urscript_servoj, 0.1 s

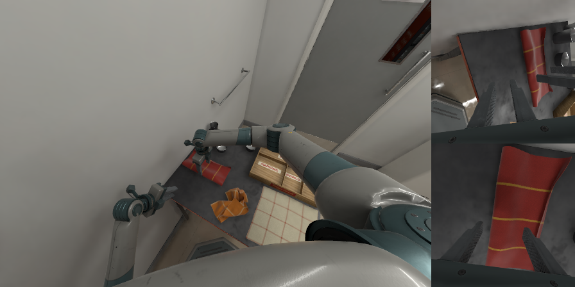R joints 61 17 -92 83 63 -77 20, 578 -41 873, 0 0 -100, 76 -65 -1, 79. L joints -13 9 -6 128 26 -80 58, 446 139 913, 47 -40 -79, 54 -58 61, 28. Torso joints 914. Base. Head -12 50. Camera 130 -16 1635, 62 -13 -77, -21 -98 0
servoj([1.0622, 0.3023, -1.6035, 1.4522, 1.1027, -1.3383, 0.3551]) # right
rq_move(97) # right
servoj([-0.2226, 0.1540, -0.1106, 2.2396, 0.4474, -1.4040, 1.0115]) # left
rq_move(199) # left
set_torso([0.914])
set_base([0.000, 0.000, 0.0000])
set_head([-0.2088, 0.8767])

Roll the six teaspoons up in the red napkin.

servoj([1.0541, 0.2874, -1.6052, 1.4220, 1.0992, -1.3274, 0.3435]) # right
set_base([0.000, 0.000, 0.0002])
